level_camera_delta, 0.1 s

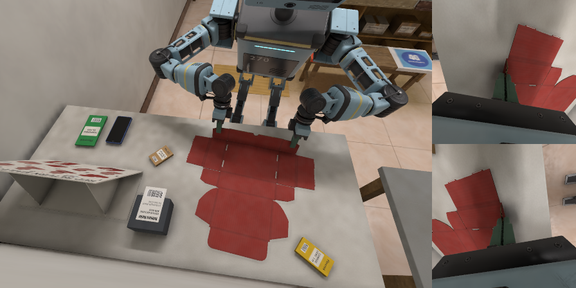R 24 715 520, -6 96 -26, 22 27 94, 2. L 334 716 448, -6 96 -26, -22 -27 -94, 2. Base. Camera 770, 1 85 53, 100 -1 0

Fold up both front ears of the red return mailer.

R501499493501481506502 L497499494499519496502 B500500500
